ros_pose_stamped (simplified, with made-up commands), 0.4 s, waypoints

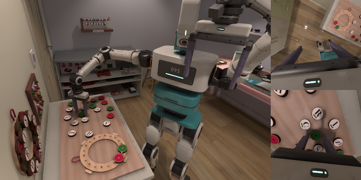R 378 -544 41, 0 -1 -100, 34 -94 0, 61. L 395 195 536, 0 0 -100, 0 -100 0, 128. Base. Camera 905 262 745, -72 -49 -49, -57 82 4
right_pose: {position: {x: 0.3780, y: -0.5437, z: 0.0407}, orientation: {x: 0.985, y: 0.171, z: -0.001, w: 0.002}}
right_gripper: {position: 0.0606}
left_pose: {position: {x: 0.3949, y: 0.1950, z: 0.5359}, orientation: {x: 1.000, y: 0.001, z: 0.000, w: 0.001}}
left_gripper: {position: 0.1280}
base: {forward: 0.0000, left: 0.0000, turn_left: 0.000}

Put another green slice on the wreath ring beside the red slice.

right_pose: {position: {x: 0.3785, y: -0.5438, z: 0.0279}, orientation: {x: 0.985, y: 0.171, z: -0.001, w: 0.003}}
left_pose: {position: {x: 0.3951, y: 0.1948, z: 0.5359}, orientation: {x: 1.000, y: 0.001, z: 0.000, w: 0.001}}
base: {forward: -0.0002, left: -0.0001, turn_left: 0.000}
